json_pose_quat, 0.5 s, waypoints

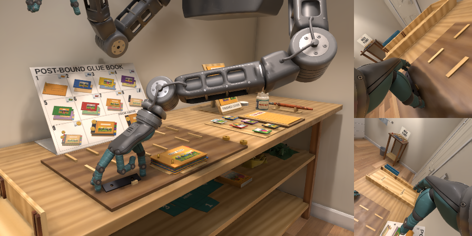R 506 -214 432, 0 0 -100, 100 0 0, 96, tips 15 -12 123, 21 106 124, 4 106 125, -13 107 122. L 503 68 23, -1 2 -100, -98 19 1, 96, tips 17 -1 125, 24 -125 114, 4 -123 122, -10 -40 66. Base. Camera 883 596 333, -71 -67 -24, -69 73 0
{"right": {"position": [0.506, -0.214, 0.432], "rotation": [0.000, 0.707, 0.707, 0.000], "gripper": 0.096, "thumb": [0.015, -0.012, 0.123], "index": [0.021, 0.106, 0.124], "middle": [0.004, 0.106, 0.125], "ring": [-0.013, 0.107, 0.122]}, "left": {"position": [0.503, 0.068, 0.023], "rotation": [0.005, -0.634, 0.773, 0.012], "gripper": 0.096, "thumb": [0.017, -0.001, 0.125], "index": [0.024, -0.125, 0.114], "middle": [0.004, -0.123, 0.122], "ring": [-0.010, -0.040, 0.066]}, "base": [0.000, 0.000, 0.000]}

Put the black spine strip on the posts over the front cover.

{"left": {"position": [0.502, 0.068, 0.023], "gripper": 0.083, "thumb": [0.021, -0.016, 0.125], "index": [0.024, -0.126, 0.113], "middle": [0.004, -0.111, 0.125]}, "base": [0.000, 0.000, 0.001]}
